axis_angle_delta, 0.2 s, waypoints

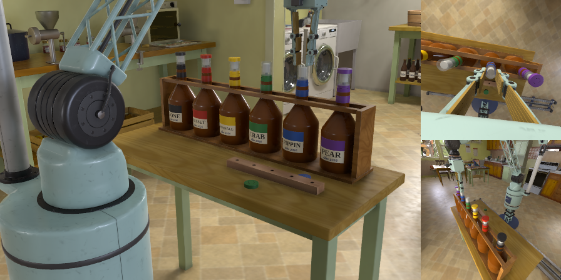R 895 34 365, 0 0 -100, 3 -100 0, 32. Camera -404 -779 586, 68 66 -32, 69 -73 -3

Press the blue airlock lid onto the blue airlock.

position: -0.1 -0.1 0.3; rotation: 0.38 -0.92 -0.04 0.1
